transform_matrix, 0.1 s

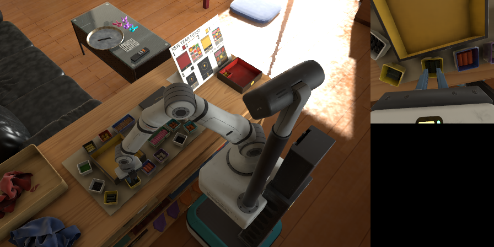R 380 403 66, 0 0 -100, -14 -99 0, 20. Base. Camera -212 643 1308, 42 -41 -81, -70 -71 0
matrix: 0.990 -0.140 0.002 0.380 -0.140 -0.990 0.000 0.403 0.002 -0.001 -1.000 0.066; gripper: 0.020
base: 0.000 0.000 0.000

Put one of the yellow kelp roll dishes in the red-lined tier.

matrix: 0.991 -0.137 0.004 0.379 -0.137 -0.991 0.002 0.402 0.004 -0.003 -1.000 0.061
